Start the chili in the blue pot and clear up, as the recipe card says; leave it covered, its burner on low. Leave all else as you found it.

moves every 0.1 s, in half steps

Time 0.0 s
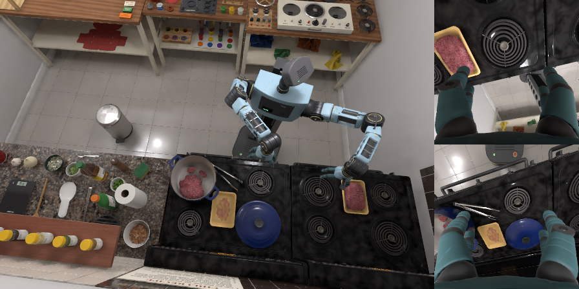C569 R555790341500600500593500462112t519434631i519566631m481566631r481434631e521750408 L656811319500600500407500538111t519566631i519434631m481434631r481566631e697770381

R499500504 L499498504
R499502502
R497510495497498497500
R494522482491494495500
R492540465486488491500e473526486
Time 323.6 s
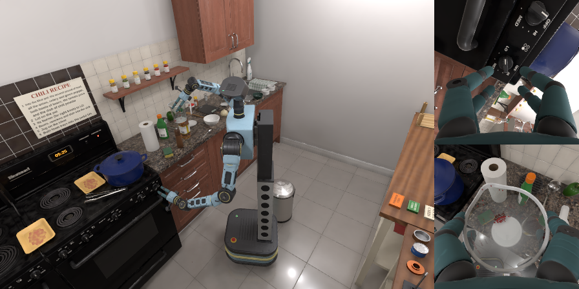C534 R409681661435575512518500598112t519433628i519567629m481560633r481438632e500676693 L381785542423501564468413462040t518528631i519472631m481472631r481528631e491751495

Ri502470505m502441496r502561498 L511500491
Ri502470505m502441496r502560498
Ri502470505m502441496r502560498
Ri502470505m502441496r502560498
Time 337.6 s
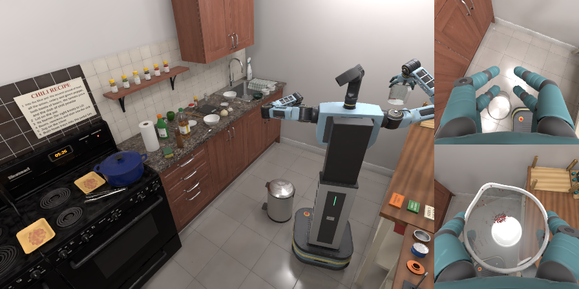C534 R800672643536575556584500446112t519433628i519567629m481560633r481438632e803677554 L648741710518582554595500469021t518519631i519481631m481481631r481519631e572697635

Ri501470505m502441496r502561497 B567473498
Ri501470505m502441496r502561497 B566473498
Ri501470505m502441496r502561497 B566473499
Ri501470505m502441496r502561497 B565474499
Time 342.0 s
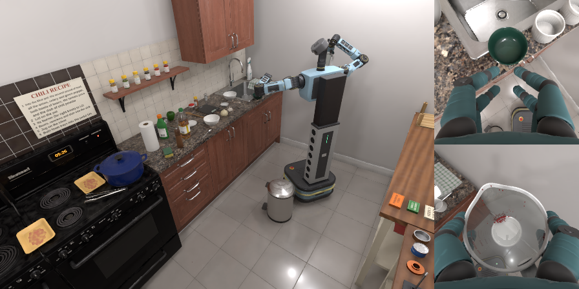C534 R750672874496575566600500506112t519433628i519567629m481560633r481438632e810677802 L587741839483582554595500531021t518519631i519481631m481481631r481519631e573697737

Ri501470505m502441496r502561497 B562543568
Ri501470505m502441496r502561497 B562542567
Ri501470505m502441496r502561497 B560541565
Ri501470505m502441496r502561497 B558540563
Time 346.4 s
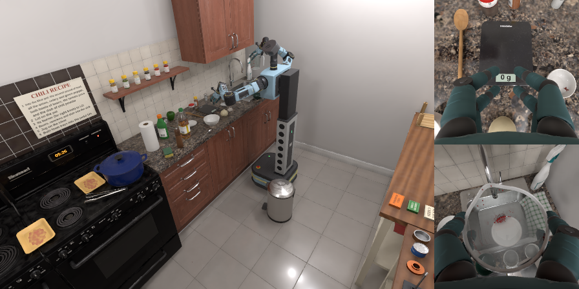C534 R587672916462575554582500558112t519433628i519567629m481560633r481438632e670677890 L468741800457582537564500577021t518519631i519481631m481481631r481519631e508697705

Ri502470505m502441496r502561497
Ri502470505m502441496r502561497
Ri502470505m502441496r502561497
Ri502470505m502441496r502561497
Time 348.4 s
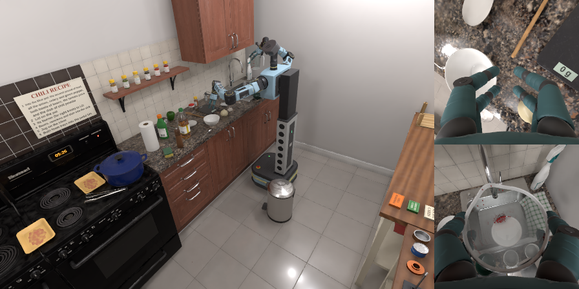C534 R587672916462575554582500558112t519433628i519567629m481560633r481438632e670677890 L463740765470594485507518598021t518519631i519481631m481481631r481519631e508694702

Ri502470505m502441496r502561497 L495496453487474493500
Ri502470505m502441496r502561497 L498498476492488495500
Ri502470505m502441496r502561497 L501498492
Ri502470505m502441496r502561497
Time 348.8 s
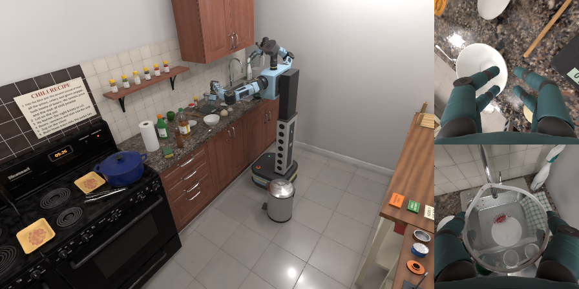C534 R587672916462575554582500558112t519433628i519567629m481560633r481438632e670677890 L462740760474594478500522597021t518519631i519481631m481481631r481519631e508694703

Ri502470505m502441496r502561497
Ri502470505m502441496r502561497
Ri502470505m502441496r502561497
Ri502470505m502441496r502561497 L502502498
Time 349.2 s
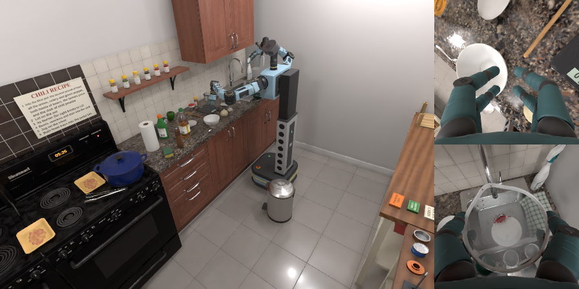C534 R587672916462575554582500558112t519433628i519567629m481560633r481438632e670677890 L462739760474594478500523597021t518519631i519481631m481481631r481519631e508694703

Ri502470505m502441496r502561497 L503526492
Ri502470505m502441496r502561497 L502554484
Ri502470505m502441496r502561497 L502580476
Ri502470505m502441496r502561497 L503588474
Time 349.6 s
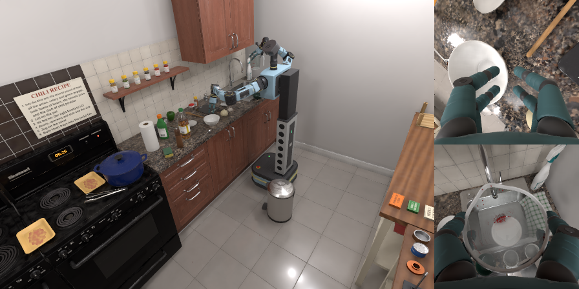C534 R587672916462575554582500558112t519433628i519567629m481560633r481438632e670677890 L462747759474594478500523597021t518519631i519481631m481481631r481519631e509695701

Ri502470505m502441496r502561497 L502574478500500502500
Ri502470505m502441496r502561497 L503550486
Ri502470505m502441496r502561497 L503526494
Ri502470505m502441496r502561497 L502510496
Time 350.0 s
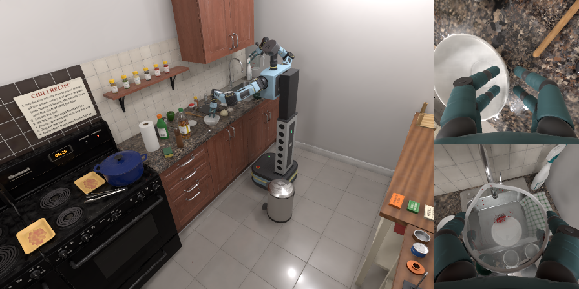C534 R587672916462575554582500558112t519433628i519567629m481560633r481438632e670677890 L462758756474594478500523597021t518519631i519481631m481481631r481519631e510696700

Ri502470505m502441496r502561497
Ri502470505m502441496r502561497 Lt500495500i500505500m500504500r500496500
Ri502470505m502441496r502561497 Lt500494500m500505500
Ri502470505m502441496r502561497 Lt500494500i500506500r500496500
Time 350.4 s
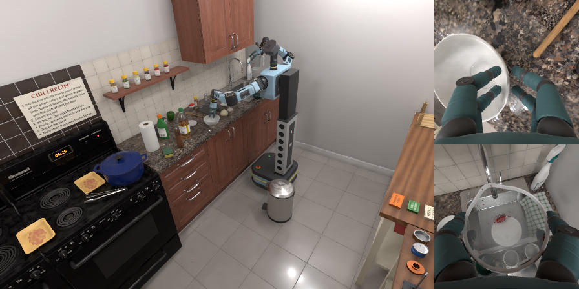C534 R587672916462575554582500558112t519433628i519567629m481560633r481438632e670677890 L462758756474594478500523597013t518514631i519485631m481484631r481516631e510696700

Ri502470505m502441496r502561497 Lt500494500i500506500m500505500r500496500
Ri502470505m502441496r502561497 Lt500494500i500506500m500505500r500496500
Ri502470505m502441496r502561497 Lt500494500i500506500m500505500r500496500
Ri502470505m502441496r502561497 Lt500499499i500501499m500505500r500501500
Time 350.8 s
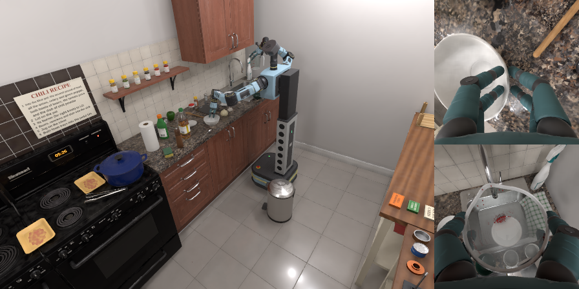C534 R587672916462575554582500558112t519433628i519567629m481560633r481438632e670677890 L462758756474594478500523597004t518509632i519489632m481489631r481514631e510696700

Ri502470505m502441496r502561497 Lt500495498i500508497m500506498r500494498
Ri502470505m502441496r502561497 Lt500485492i500523488m500520489r500479490
Ri502470505m502441496r502561497 Lt500477486i500535477m500532478r500466479
Ri502470505m502441496r502561497 Lt500476485i500538472m500535474r500462475
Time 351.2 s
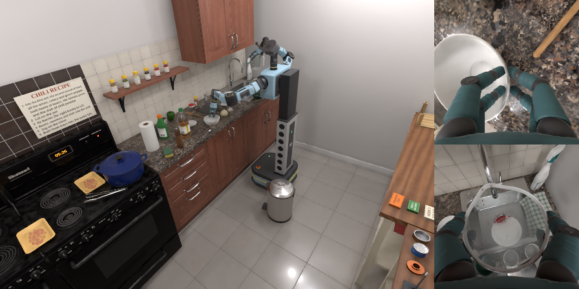C534 R587672916462575554582500558112t519433628i519567629m481560633r481438632e670677890 L462758756474594478500523597000t519506630i519491631m481492630r481513631e511696700

Ri502470505m502441496r502561497 Lm500534475r500463475
Ri502470505m502441496r502561497 Lm500533476
Ri502470505m502441496r502561497 Lm500532477
Ri502470505m502441496r502561497
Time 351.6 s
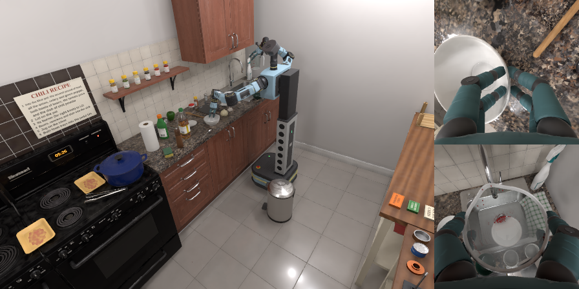C534 R587672916462575554582500558112t519433628i519567629m481560633r481438632e670677890 L462758756473594478500523597000t519506630i519491631m481493629r481513631e511696700

Ri502470505m502441496r502561497
Ri502470505m502441496r502561497
Ri502470505m502441496r502561497
Ri502470505m502441496r502561497 L500490498
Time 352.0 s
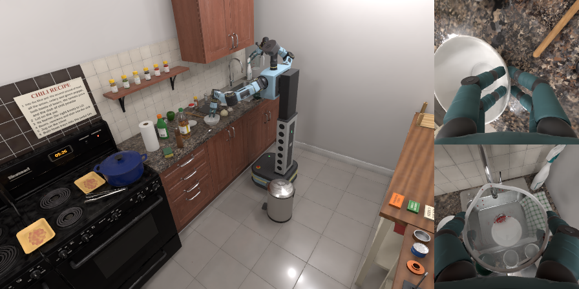C534 R587672916462575554582500558112t519433628i519567629m481560633r481438632e670677890 L462758756474594478500523597000t519506630i519491631m481493629r481513631e510696700

Ri502470505m502441496r502561497 L500478498502500498500m500531479r500463474
Ri502470505m502441496r502561497 L500454498
Ri502470505m502441496r502561497 L502434502502502498500
Ri502470505m502441496r502561497 L509424513498514502500
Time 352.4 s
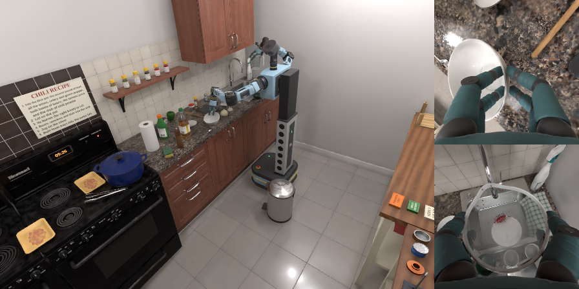C534 R587672916462575554582500558112t519433628i519567629m481560633r481438632e670677890 L462750756474594480501521598000t520504629i519490632m481494629r481510630e511695699

Ri502470505m502441496r502561497 L517424530494530503500i500539470m500530480r500466476
Ri502470505m502441496r502561497 L523434547489548505500t498481488i500539470m500530479
Ri502470505m502441496r502561497 L526442557485558505500t498483490m500532477r500469478
Ri502470505m502441496r502561497 L528450561485564505500
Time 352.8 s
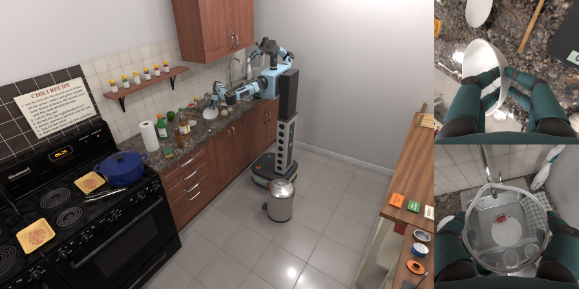C534 R587672916462575554582500558112t519433628i519567629m481560633r481438632e670677890 L465739764466593482527527592000t520502627i519489632m481493629r481509629e509694701

Ri502470505m502441496r502561497 L530454561485564505500
Ri502470505m502441496r502561497 L525460553489554505500
Rt498519505i502470505m502441496r502561497 L520468540492542503500
Ri502470505m502441496r502561497 L512480523494526501500
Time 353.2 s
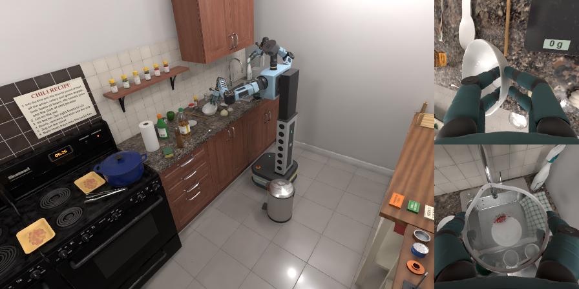C534 R587672916462575554582500558112t519433628i519567629m481560633r481438632e670677890 L469733773460591488553533578000t520502627i519489632m481493629r481509629e507694705

Ri502470505m502441496r502561497 Li501540468m501532477r501469478
Ri502470505m502441496r502561497 L504496500
Ri502470505m502441496r502561497
Ri502470505m502441496r502561497 Lt498484491i501540468m501531478r501469479
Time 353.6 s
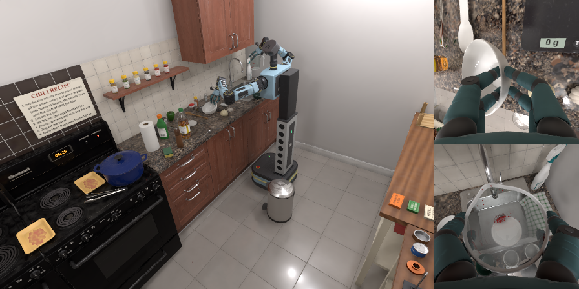C534 R587672916462575554582500558112t519433628i519567629m481560633r481438632e670677890 L469733774459591489556534576000t520502627i519490632m481493629r481509629e507694706

Ri502470505m502441496r502561497
Ri502470505m502441496r502561497
Ri502470505m502441496r502561497
Ri502470505m502441496r502561497 L502498498500500502500i501540467m501532477r501469478
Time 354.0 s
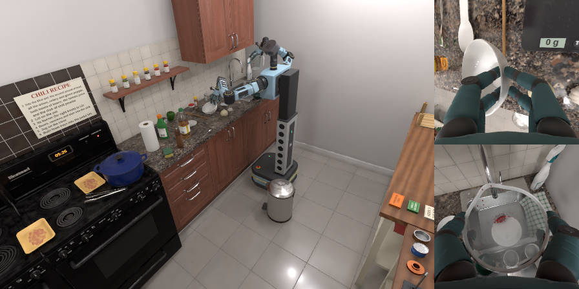C534 R587672916462575554582500558112t519433628i519567629m481560633r481438632e670677890 L469733774460591489556534576000t520502627i519490632m481493629r481509629e507694706

Ri502470505m502441496r502561497 Li501540467m501532478r501469479
Ri502470505m502441496r502561497 Li501540467m501531478r501469479
Ri502470505m502441496r502561497 Lt498485492i501541467m501531478r501469479
Ri502470505m502441496r502561497 Li501541466m501531478r501469479
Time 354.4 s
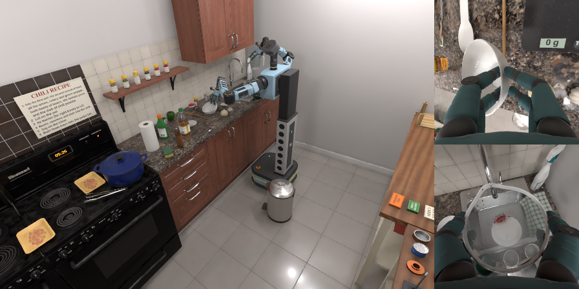C534 R587672916462575554582500558112t519433628i519567629m481560633r481438632e670677890 L469733774459591489555534576000t520502627i519490632m481493630r481509629e507694705

Ri502470505m502441496r502561497 Li501541466m501531478r501469479
Ri502470505m502441496r502561497 Li501541466m501531478r501469479
Ri502470505m502441496r502561497 Li501541465m501531477r501469478
Ri502470505m502441496r502561497 Lt497485492i501541465m501531477r501469478
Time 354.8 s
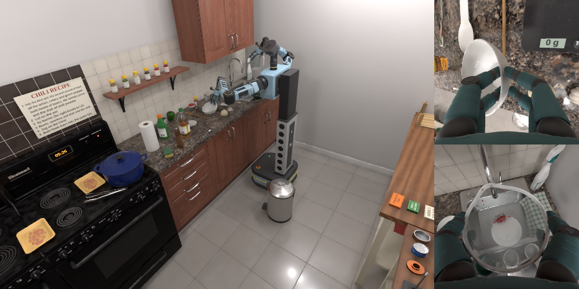C534 R587672916462575554582500558112t519433628i519567629m481560633r481438632e670677890 L469733774459591489555534576000t520502627i519490632m481493629r481509629e507694705

Ri502470505m502441496r502561497 Li501541465m502531477r502469478
Ri502470505m502441496r502561497 Li501541465m502531478r502469479
Ri502470505m502441496r502561497 Li501541465m502531478r502469479
Ri502470505m502441496r502561497 Lt497486493i501541465m502531478r502469479
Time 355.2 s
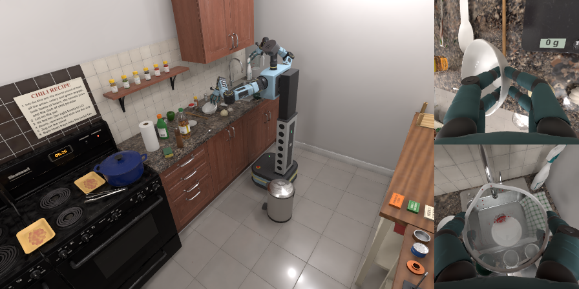C534 R587672916462575554582500558112t519433628i519567629m481560633r481438632e670677890 L469733774459591489555534576000t520502627i519490632m481493630r481509629e507694705

Ri502470505m502441496r502561497 Li501541464m502531478r502469479
Ri502470505m502441496r502561497 Li501541464m502531478r502469479
Ri502470505m502441496r502561497 Li502541464m502531478r502469479
Ri502470505m502441496r502561497 Li502541464m502531478r502469479
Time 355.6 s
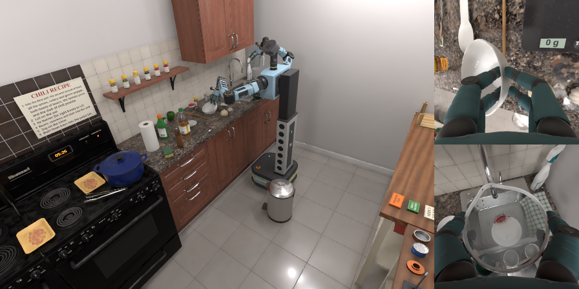C534 R587672916462575554582500558112t519433628i519567629m481560633r481438632e670677890 L469733774459591489555534576000t520502627i519490632m481493630r481509629e507694705

Ri501470505m502441496r502561497 Li502541464m502531478r502469479
Ri501470505m502441496r502561497 Li502541463m502531478r502469479
Ri501470505m502441496r502561497 Li502542463m502531478r502469479
Ri501470505m502441496r502561497 Li502542463m502531478r502469479
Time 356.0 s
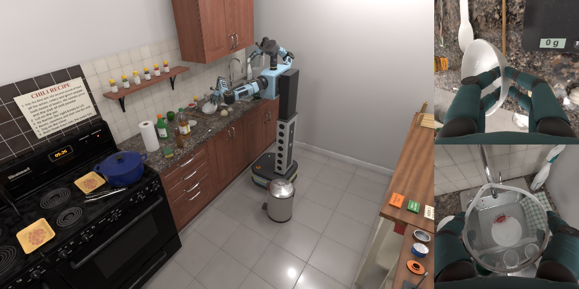C534 R587672916462575554582500558112t519433628i519567629m481560633r481438632e670677890 L469733774459591489555534576000t520502627i519490632m481493630r481509629e507694705

R501502492500498500500i501470505m502441496r502561497 L500494498500502502500i502542463m502531478r502469479
R494514479500488500500i501470505m502441496r502561497 L488490497498510504500t497487494i502542463m502531478r502469479
R482530458500474500500i501470505m502441496r502561497 L472484495497522510500i502542462m502531478r502469479
R469550430500458500500i501470505m502441496r502561497 L450474495496540516500i502542462m502531478r502469479
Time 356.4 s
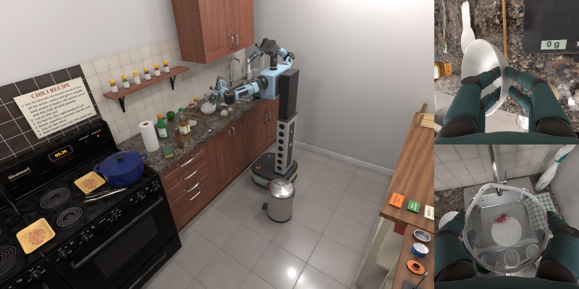C534 R586675913458575551578500563112t519433628i519567629m481560633r481438632e671677889 L467732774457590491559535573000t520502628i519490632m481493630r481509629e507693705

R459566409500446500500i501470505m502441496r502561497 L434468493496552520500i502542462m502531478r502469479
R454576397500438500500i501470505m502441496r502561497 L424464492496560522500i502542462m502531478r502469479
R450580394500434500500i501470505m502441496r502561497 L425464490496558522500i502542461m502531478r502469479
R448582394498434500500i501470505m502441496r502561497 L437468492498550520500i502542461m502531478r502469479
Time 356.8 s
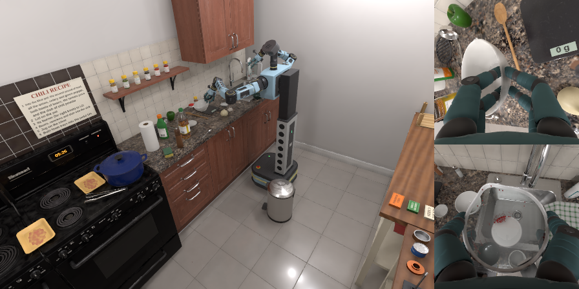C534 R576689895442575533549499587112t519433628i519567629m481560633r481438632e676681887 L453726773446584507576545548000t520502628i519490632m481493629r481509629e510691699

R448582394498434500500i501470505m502441496r502561497 L454476493499536514500i502542461m502531478r502469479
R450582394498434502500i501470505m502441496r502561497 L476484498499520510500i502542461m502531478r502469479
R454576401498436502500i501470505m502441496r502561497 Li502542461m503531478r503469479
R462562418498446502500i501470505m502441496r502561497 Lt497488494i502542460m503531478r503469479
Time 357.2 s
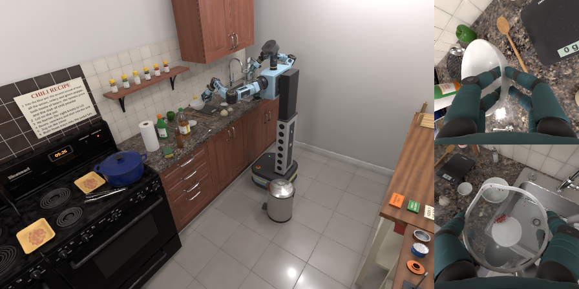C534 R567702877435575509513500599112t519433628i519567629m481560633r481438632e675683888 L448724773443581513579549538000t520502628i519490632m481493629r481509629e512690697

R472546439498460500500i501470505m502441496r502561497 L502496498i502542461m503531478r503469479
R486524464i501470505m502441496r502561497 Lt497488495i502542461m503531478r503469479
R496510483i501470505m502441496r502561497 Li502542461m503531478r503469479
Ri501470505m502441496r502561497 Li502542461m503531478r503469479
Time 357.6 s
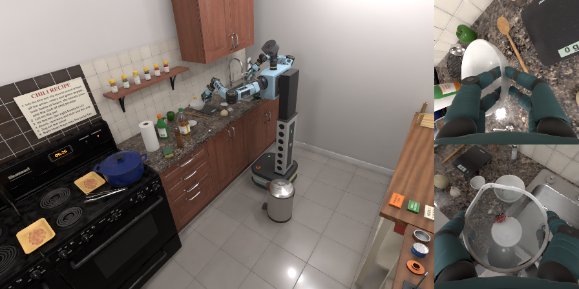C534 R564707871434575500500501600112t519433628i519567629m481560633r481438632e672684889 L448724773443581513579549538000t520502628i519490632m481493629r481509629e512690697

Ri501470505m502441496r502561497 Li502542461m503531478r503469479
Ri501470505m502441496r502561497 Li502542460m503531478r503469479
Ri501470505m502441496r502561497 Li502542460m503531478r503469479
Ri501470505m502441496r502561497 Li502542460m503531478r503469479
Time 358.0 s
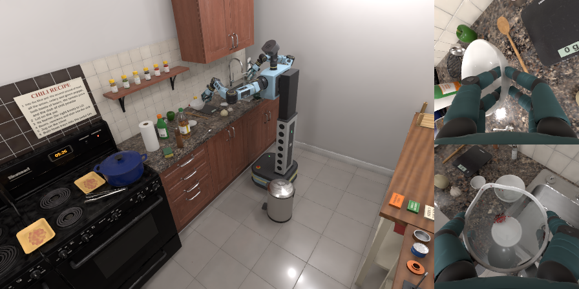C534 R564707871434575499500501600112t519433628i519567629m481560633r481438632e672684889 L448724773443581513579549538000t520502628i519490632m481493629r481509629e512690697

Ri501470505m502441496r502561497 Li502542460m503531478r503469479
R504498500i501470505m501441496r502561497 Li502542460m503531478r503469479
Ri501470505m501441496r502561497 Li502542460m503531478r503469479
Ri501470505m501441496r502561497 Li502542460m503531478r503469479
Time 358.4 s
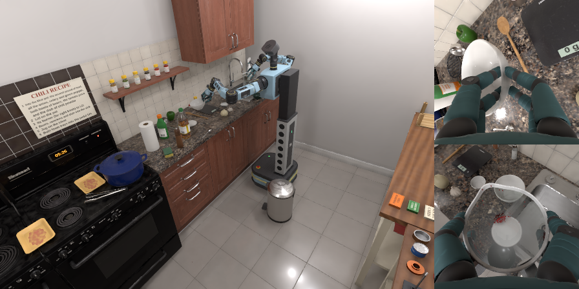C534 R564707871434575499500501600112t519433628i519567629m481560633r481438632e672684889 L448724773443581513579549538000t520502628i519490632m481493629r481509629e512690697

Ri501470505m501441496r502561497 Li502542460m503531478r503469479
Ri501470505m501441496r502561497 Li502542460m503531478r503469479
Rt499519505i501470505m501441496r502561497 Li502542460m503531478r503469479
Ri501470505m501441496r502561497 Li502542460m503531478r503469479 B500500499
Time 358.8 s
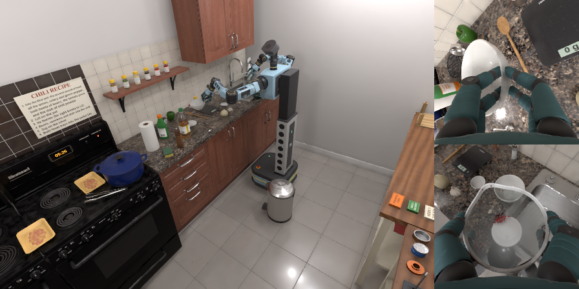C534 R564707871434575499500501600112t519433628i519567629m481560633r481438632e672684889 L448724773443581513579549538000t520502628i519490632m481493629r481509629e512690697

Ri501470505m501441496r502561497 Li502542461m503531479r503469480 B499499493
Ri501470505m501441496r502561497 Li502542461m503531479r503469480 B499496484
Ri501470505m501441496r502561497 Li502542460m503530478r503469479 B498494473
Ri501470505m501441496r502561497 Li502542461m503530479r503469479 B497492464
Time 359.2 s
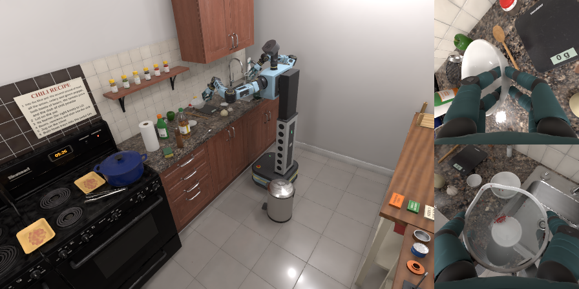C534 R570707874434575503505501600112t519433628i519567629m481560633r481438632e678684888 L450724783444581516581549534000t520502628i519490632m481493630r481509629e510690702

Ri501470505m501441496r502561497 Li502542461m504530479r504469479 B496490455
Ri501470505m501441496r502561497 Li502542461m504530479r504469479 B496488447
Ri501470505m501441496r502561497 Li502542461m504530479r504469479 B495487439
Ri501470505m501441496r502561497 Li502542461m504530479r504469479 B494486432
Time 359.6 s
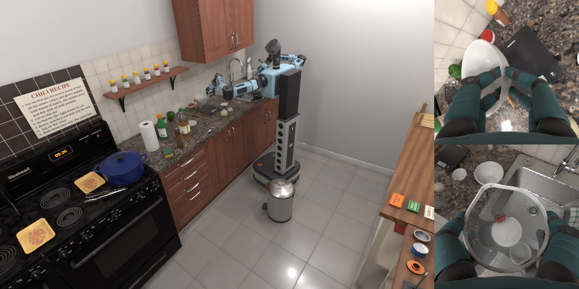C534 R592707883436575513521501598112t519433628i519567629m481560633r481438632e699684880 L459724812447581525585549521000t520502628i519490632m481493630r481509629e505690721

Ri501470505m501441496r502561497 Li502542461m504530479r504469479 B494484427
Ri501470505m501441496r502561497 Li502542461m504530479r504469479 B493483422
Ri501470505m501441496r502561497 Li502542461m504530479r504469479 B493482418
Ri501470505m501441496r502561497 Li502542461m504530479r504469479 B492482415
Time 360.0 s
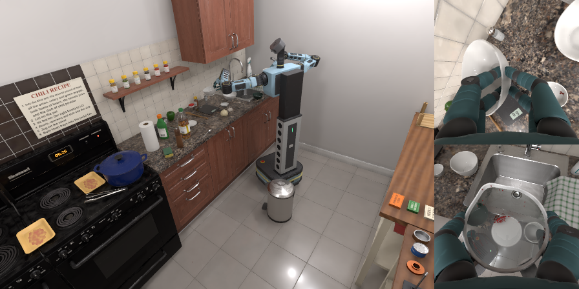C534 R625707890440575528543501591112t519433628i519567629m481560633r481438632e728684863 L479724850454581536587549501000t520502628i519490632m481493630r481509629e504690750

Ri501470505m501441496r502561497 Li502542461m504530479r504469479 B493482414
Ri501470505m501441496r502561497 Li502542461m504530479r504469479 B492482414
Ri501470505m501441496r502561497 Li502542461m504530479r504469479 B492482416
Ri501470505m501441496r502561497 Li502542461m504530479r504469479 B492482418
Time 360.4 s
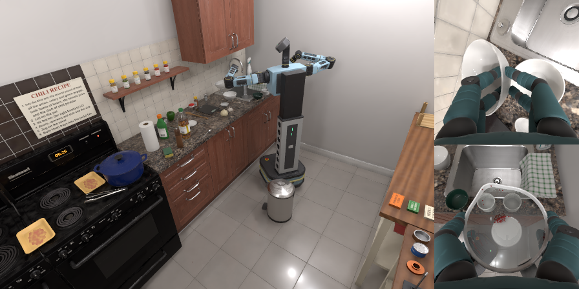C534 R662707888449575541563501578112t519433628i519567629m481560633r481438632e755684837 L510724885464581546585549480000t520502628i519490632m481493630r481509629e510690782

Ri501470505m501441496r502561497 Li502542461m504530479r504469479 B493483421
Ri501470505m501441496r502561497 Li502542461m504530479r504469479 B494484425
Ri501470505m501441496r502561497 Li502542461m504530479r504469479 B494485431
Ri501470505m501441496r502561497 Li502542461m504530479r504469479 B495487437
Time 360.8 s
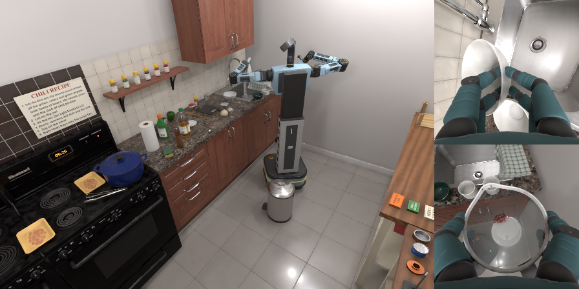C534 R692707880458575551578501563112t519433628i519567629m481560633r481438632e772684809 L543724909475581553579549462000t520502628i519490632m481493630r481509629e522690809

Ri501470505m501441496r502561497 Li502542461m504530479r504469479 B496488445
Ri501470505m501441496r502561497 Li502542461m504530479r504469479 B496490453
Ri501470505m501441496r502561497 Li502542461m504530479r504469479 B497492462
Ri501470505m501441496r502561497 Li502542461m504530479r504469479 B498494471
